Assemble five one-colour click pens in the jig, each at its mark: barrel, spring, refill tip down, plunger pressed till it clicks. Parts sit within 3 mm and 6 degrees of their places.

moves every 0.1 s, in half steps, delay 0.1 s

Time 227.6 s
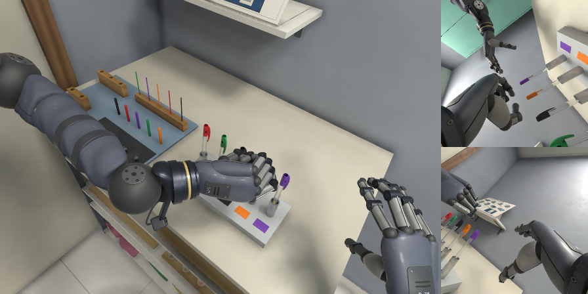C547 R565594303493542590497409542096t515488623i521606624m504606625r487607622l472604602e550567180 L526590327556511582417500556008t517469606i518437607m507457574r490460566l478461560e416573348

L498500500500500500500
hold
L500502500
L500512500
L500526500
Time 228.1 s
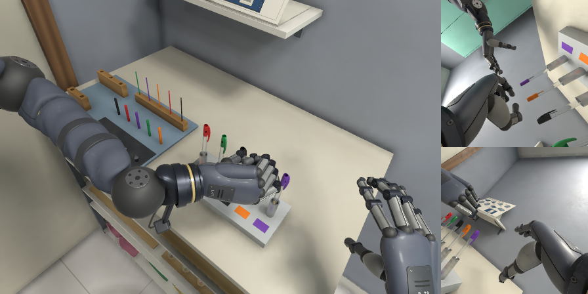C547 R565594303493542590496409542096t515488623i521606624m504606625r487607622l472604602e550567180 L526591327555511583417500556008t517469606i518437607m507457574r490460566l478461560e416573348

L498546500
L498562500
L498570500502500500500e497524480
L500568500e499520480
L500554500e500516484
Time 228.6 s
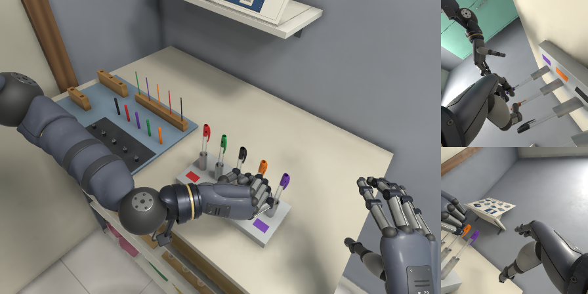C547 R565594303493542590496409542096t515488623i521606624m504606625r487607622l472604602e550567180 L526605327555510583417500556008t517469606i518437607m507457574r490460566l478461560e415578344

L498536498
L498516500
L500506500
hold
hold
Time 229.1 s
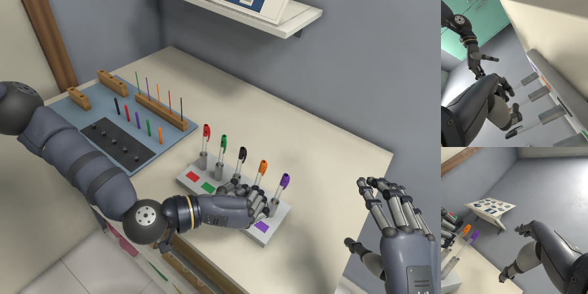C547 R565594303493542590497409542096t515488623i521606624m504606625r487607622l472604602e550566180 L526612327556510583417500556008t517469606i518437607m507457574r490460566l478461560e415581341

L508498513
L516498526
L519498534
L519500530
L511500519
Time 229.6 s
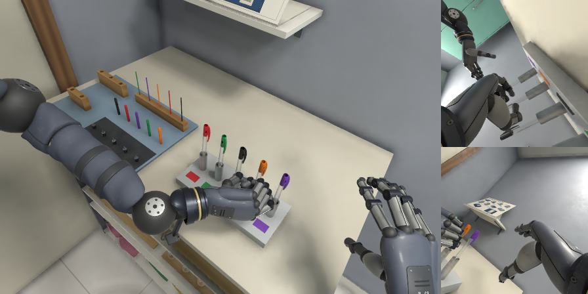C547 R565594303493542590497409542096t515488623i521606624m504606625r487607622l472604602e550566180 L530612332555510583417500556008t517469606i518437607m507457574r490460566l478461560e416580342

hold
hold
Lt500496500i500504500
Lt500495500
Li500504500
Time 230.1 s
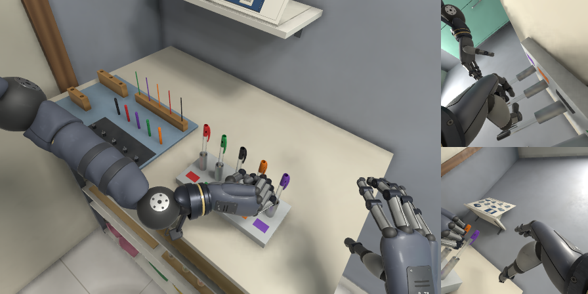C547 R565594303493542590496409542096t515488623i521606624m504606625r487607622l472604602e550566180 L530612333556510583417500556005t517468606i518439607m507457574r490460566l478461560e416579342

Li500505500
Lt500499500
Lt500499500i500505500
Lt500503500i500505500
Lt500500499i500501499m500500499
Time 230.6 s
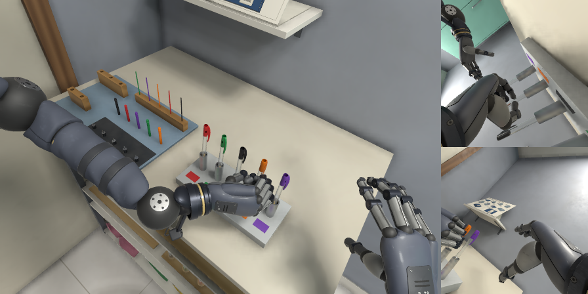C547 R565594303493542590496409542096t515488623i521606624m504606625r487607622l472604602e550566180 L530612333555510583417500556000t517465607i519444608m507457574r490460566l478461560e416579342

Lt501497498i501502498m500500497r500500497l501500498
hold
Lt501496499i501503499m500500497r500500497l501500497
Lt500496499m500500497r500500497
Li500504498m500500497r500500497l500500497
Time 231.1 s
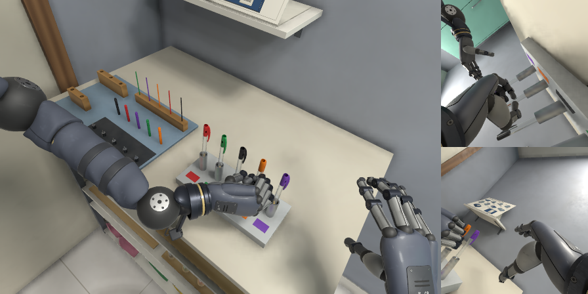C547 R565594303493542590496409542096t515488623i521606624m504606625r487607622l472604602e550566180 L530612333555510583417500556000t518465606i519445608m507456571r490460563l479461557e416579342

Lm500500497r500500497
Lm500500497r500499497l500499498
L500496500m500500497l500499498
L500486500
L500472500m500499498r500499499l500499499
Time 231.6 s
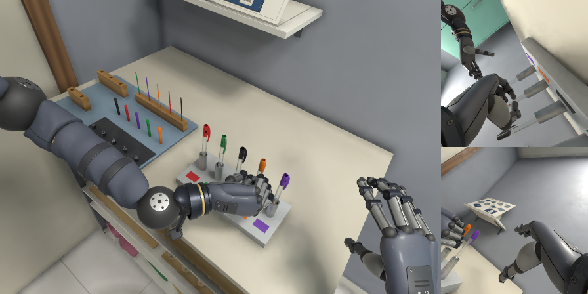C547 R565594303493542590497409542096t515488623i521606624m504606625r487607622l472604602e550566180 L530611333556510583417500556000t517464606i519445608m507456566r490459559l479460553e416579342

L500458500l500499499
L500450500r499499499e503476520
L500454500
L500464500
L500480500
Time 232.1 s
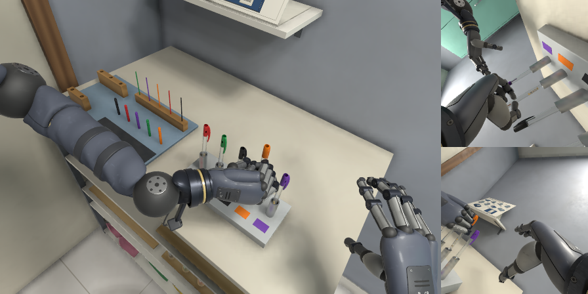C547 R565594303493542590497409542096t515488623i521606624m504606625r487607622l472604602e550567180 L530600333556510583417500556000t517464606i519445608m507455564r490458557l478459552e417574346

L500492500
hold
hold
L500484500
L500466500
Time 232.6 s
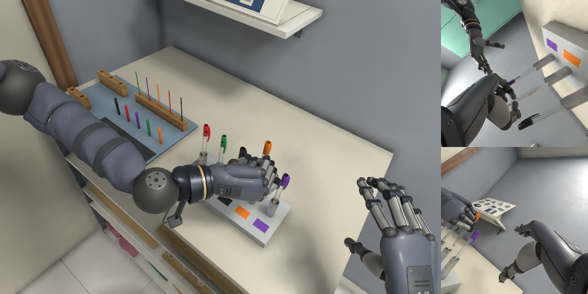C547 R565594303493542590497409542096t515488623i521606624m504606625r487607622l472604602e550566180 L531598333556510583417500556000t517464606i519445608m507455564r490458557l478459552e417573347

L500440500
L498420500e508458527
L490410512498498500500e503448532
L481416521494494501500e494452529
L479442525488484502500
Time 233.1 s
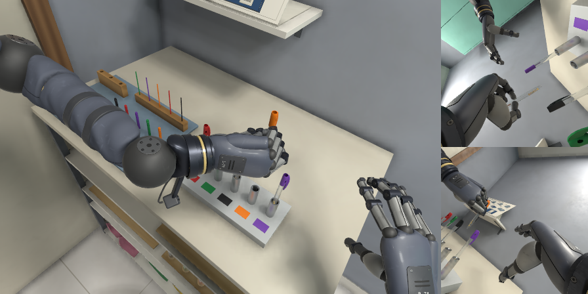C547 R565594303493542590497409542096t515488623i521606624m504606625r487607622l472604602e550567180 L529580335555511583416500555000t517464606i519445608m507455564r490458557l478459552e417565352

L481470523480474501500
L480488527476470500500
L476492532476470500500
L471494539478468499500
L467494539478468501500
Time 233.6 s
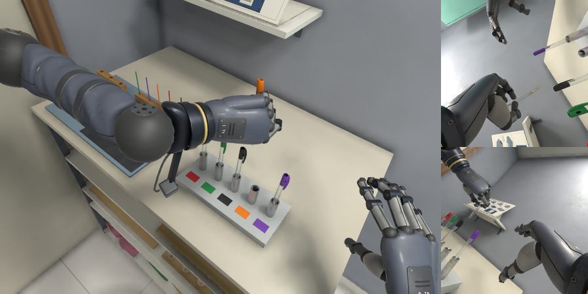C547 R565594303493542590497409542096t515488623i521606624m504606625r487607622l472604602e550567180 L522574343534528590406509533000t517464606i519445608m507455564r490458557l478459552e418563353

L468496541478470501500
L468494541478470499500e498496502
L468494543476468500500
L470494543476468502500
L470496543476470502500
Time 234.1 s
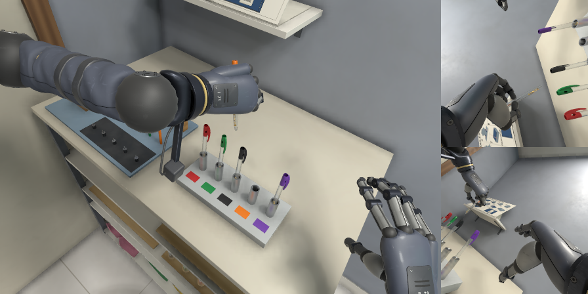C547 R565594303493542590496409542096t515488623i521606624m504606625r487607622l472604602e550567180 L513573354508548587401512502000t517464606i519445608m507455564r490458557l478459552e417564353

L468494541478470499500
L466494543478468499500
L468496545478468501500
L468498545476470502500
L467498547476470500500
